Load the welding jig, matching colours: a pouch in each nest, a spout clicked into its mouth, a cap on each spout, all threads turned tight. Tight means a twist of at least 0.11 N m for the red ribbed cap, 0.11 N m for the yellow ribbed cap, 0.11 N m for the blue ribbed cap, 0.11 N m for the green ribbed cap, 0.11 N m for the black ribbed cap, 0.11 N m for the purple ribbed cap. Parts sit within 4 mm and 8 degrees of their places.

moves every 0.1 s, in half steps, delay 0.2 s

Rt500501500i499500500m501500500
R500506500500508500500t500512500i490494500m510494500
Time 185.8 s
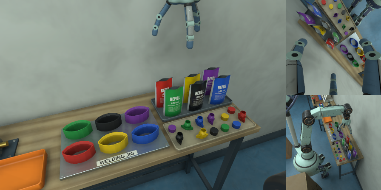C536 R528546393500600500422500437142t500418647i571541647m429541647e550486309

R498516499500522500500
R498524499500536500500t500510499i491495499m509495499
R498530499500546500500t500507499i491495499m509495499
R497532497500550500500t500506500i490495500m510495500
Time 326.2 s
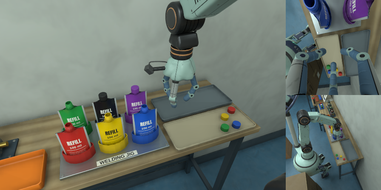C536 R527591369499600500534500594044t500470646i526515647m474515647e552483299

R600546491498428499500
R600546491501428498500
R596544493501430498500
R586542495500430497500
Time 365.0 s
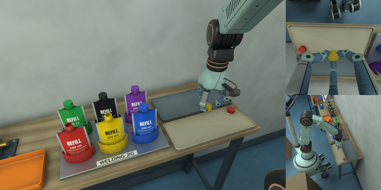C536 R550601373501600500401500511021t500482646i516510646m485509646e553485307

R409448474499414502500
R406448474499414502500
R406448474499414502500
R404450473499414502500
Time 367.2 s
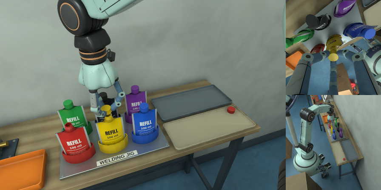C536 R471580349500600500572500431021t500481646i516509646m485509646e538487305

R503516500500494500500
R502518501
R502518501
R500516500
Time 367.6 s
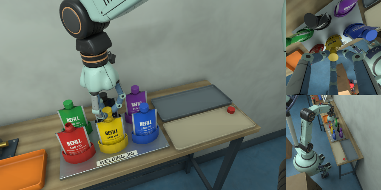C536 R471582349500600500574500433021t500481646i516509646m485509646e538488305

R500514500500502500500
R500508500500518500500m523484484
R500502500500542500500
R500504500500572500500
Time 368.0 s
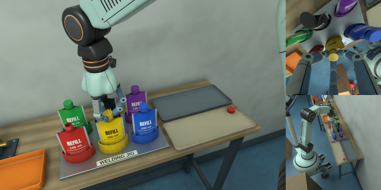C536 R472585350500600500573500431021t500481646i516509646m485509645e537488306

R500504500500598500500
R500502500500610500500
R500502500500612500500
R500504500500610500500
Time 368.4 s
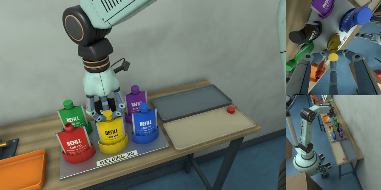C536 R471585350500600500523500403021t500481646i517509646m485509646e537488306

R500504500498612499500
R500502500498612499500t500521489i476486485m522483484
R500502500501612498500
R501504498501612498500
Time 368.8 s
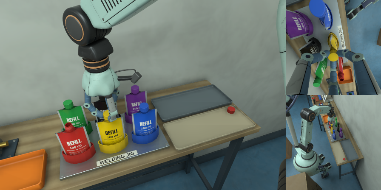C536 R471585350500600500453500412021t500481646i516509646m485509646e537488306

R501502498500610500500
R500502500500612500500
R500504500500612500500
R500502500500610500500
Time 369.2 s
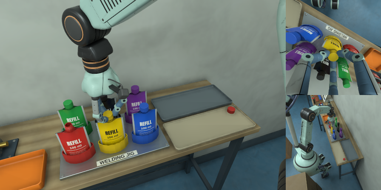C536 R472586350500600501401500486021t500481646i516509646m484508646e537488306

R500502500500610500500
R500504500500610500500
R500502500500612500500
R500502500500610500500
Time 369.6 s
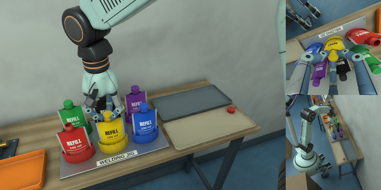C536 R471586350500600500422500563021t500481646i516509646m484508646e537488306

R500502500500612500500
R500502500500612500500
R500502500500610500500
R500502500500610500500
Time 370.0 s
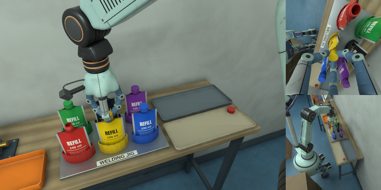C536 R472586350500600500484500599021t500481646i516509646m484508646e537488306

R500502500500610500500
R498502499500610500500
R498502499501610498500
R500502500501610498500i478485485
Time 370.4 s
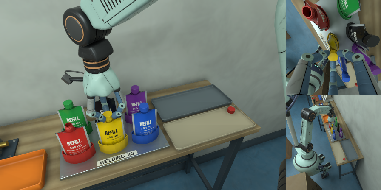C536 R472586350500600500569500572021t500481646i516509646m484508646e537488306

R500502500502610501500
R500502500502612501500
R500502500500602500500
R499502502498564499500
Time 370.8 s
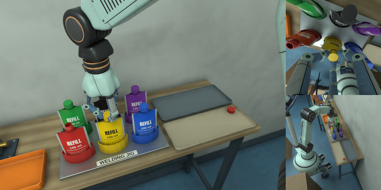C536 R472586350500600500600500509021t500481646i516509646m484508646e537488306

hold
R500502500500504500500
hold
hold
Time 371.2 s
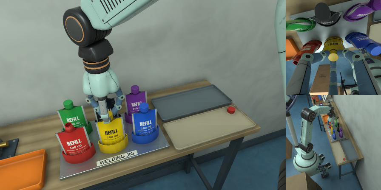C536 R471586350500600500592500460021t500481646i517508646m485508646e537488306

Rt500516492i482489490m517487490
R500500500t500506498i493496497m506495497
R500500500501494498500t500499500i501500500m499500500
R499500502500486500500t500497500i502501500m497501500
R499502502500468500500t500496500i504502500m496502500
R500502500500448500500t500494500i505504500m494504500
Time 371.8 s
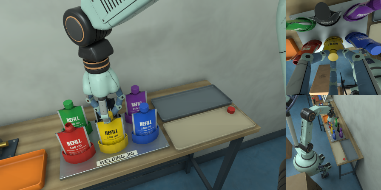C536 R472586349500600500592500460022t500480646i517509646m484509646e537488306

R500500500500422500500
R500498500500400500500
R500500500500390500500
R500500500500394500500
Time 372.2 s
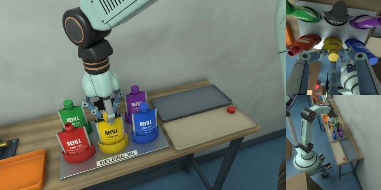C536 R471586350500600500600500499035t500474646i522512646m478512646e537488306

R500500500500434500500
R500500500500476500500
hold
hold
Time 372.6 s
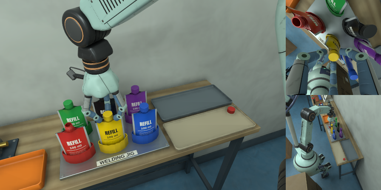C536 R471586350500600500578499562038t500473646i524513646m477513646e537488306

R500500500499504502500t500505500i496498500m503498500
R500500500499506502500
R500500500500506500500t500505500m503498500
R500502500500508500500t500505500i496498500m503498500
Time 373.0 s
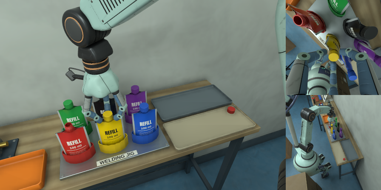C536 R471586350500600500577500563038t500473646i523513646m477513646e537488306

R500502500500508500500t500505500i496498500m503498500
R500502500500508500500t500505500i496498500m503498500
R500502500500512500500t500499500i501500500m501500500
R500502500500516500500t500507497i490494496m509495496
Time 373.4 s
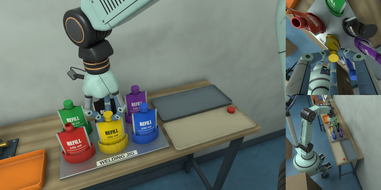C536 R471586350500600500581500559026t500481647i518511647m481511646e537488306

R500502500500522500500t500515492i480489489m518489490
R500500500500530500500t500521489i473486483m525485484
R500500500500536500500m523485484
R500500500500538500500m522485485
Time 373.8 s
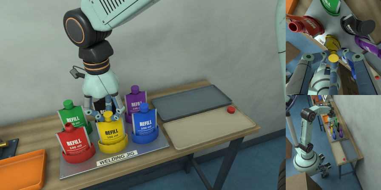C536 R471587350500600500586500551023t500482646i518509646m483510646e537488306

R500500500500536500500
R500500500500536500500m520485486
R500500500500536500500
R500500500500536500500i472490483m519484486
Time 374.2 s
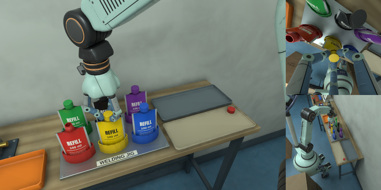C536 R471587350500600500597500523021t500483646i518508646m485511645e537488306

R500500500498526499500
R500500500498518499500i471491483m518483487
R500500500500514500500
R500500500500496500500
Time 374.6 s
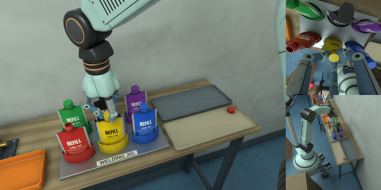C536 R471587350500600500600500500021t500483646i519507646m486511645e537488306

Ri470492483m517482487
hold
hold
hold
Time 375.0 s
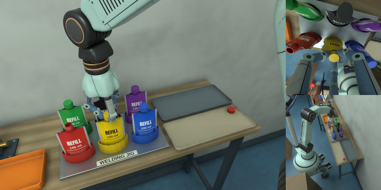C536 R471587350500600500600500499021t500483646i518508646m485511645e537488306

Rt500512494i482493491m512490493
R500502500t500502499i496499499m502498499
Rt500498500i501501500m499501500
R500500500t500496500i502502500m497502500
Rt500491500i505505500m493503500
R500494500t500489500i507507500m489505501
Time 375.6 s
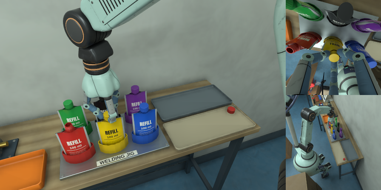C536 R471587350500600500600500499024t500481646i520508647m484511645e537488306

R500476500t500492500i505505500m493503501
R506458502500498500500m496501501
R529458509500488500500i500501500
R555466519500476500500
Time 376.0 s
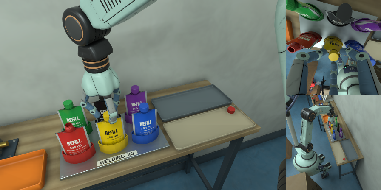C536 R471584350500600500600500498043t500470646i526514647m475515646e537488306

R581478528500458500500t500500501
R597488534500442500500
R603496537500434500500
R605504538500432500500
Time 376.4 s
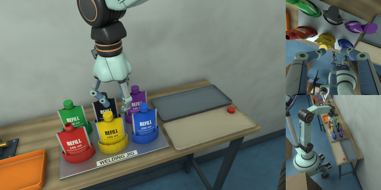C536 R482577353500600500599500517045t500470646i526515647m474515647e545485302

R603512537501434498500
R602520535501434498500
R600530534501434498500
R597538534501434498500
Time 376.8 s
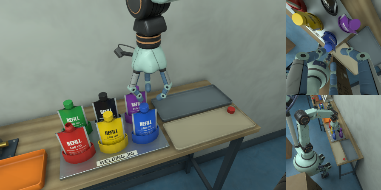C536 R505578361499600500579501561045t500470647i526515647m474515647e552483297

R600542534501432498500
R599542535501432498500
R599542535501432498500
R596542533500434497500
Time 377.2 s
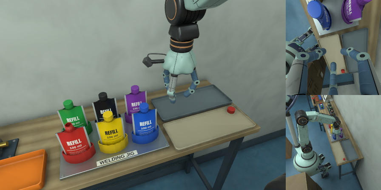C536 R523584368499600500546501589044t500470647i526515647m474515647e553483297

R596542533501434498500
R597544534501434498500
R597544534501434498500
R595544534501434498500
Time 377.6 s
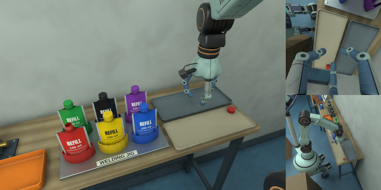C536 R545593375499600499497501600044t500470647i526515647m474515647e552484304

R597544534501432498500
R595542534501434498500
R586542529501436498500
R573540526501440498500
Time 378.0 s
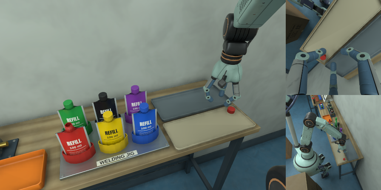C536 R568603383499600500445500583044t500470647i526515647m474515647e556488316

R542540515500460497500
R516538506500480497500
R502524501
R500508500501498498500
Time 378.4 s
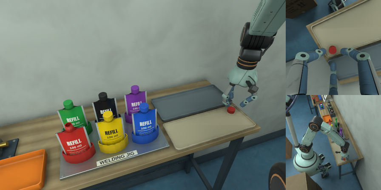C536 R583612388499600499416500555044t500470647i526515647m474515647e562493327

hold
hold
hold
R497514503t500506500i496498500m504498500
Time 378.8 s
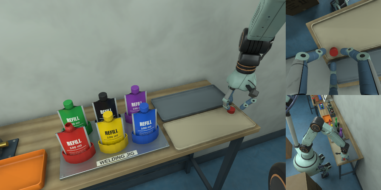C536 R584615388500600500415500552044t500470647i526515647m474515647e562494329

R497528503
R499530502t500506500i496497500m504497500
R500522500t500506500i496497500m504497500
R500512500t500506500i496497500m504497500
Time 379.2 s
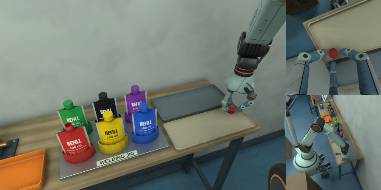C536 R583619389500600500415500552036t500475647i523513647m477513647e562495331

Rt500506500i495498500m504498500
Rt500506500i495498500m504498501
Rt500502499i499499499m501500500
Rt500509496i489493495m510495495
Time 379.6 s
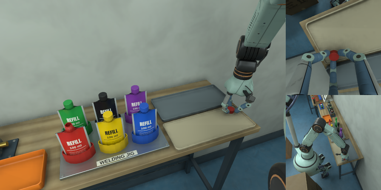C536 R583621389500600500415500552026t500481647i519511647m481510646e563496333

Rt500516491i479488488m520489488
Rt500521488i473485483m526485483
hold
Ri474485483
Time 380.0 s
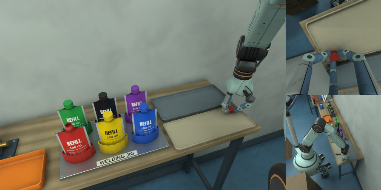C536 R583621389500600500415500552021t500484646i518510646m483509646e563496333

Rt500518490
R500496500m525487483
R498480499
R494460498502498501500
R469454489502484501500
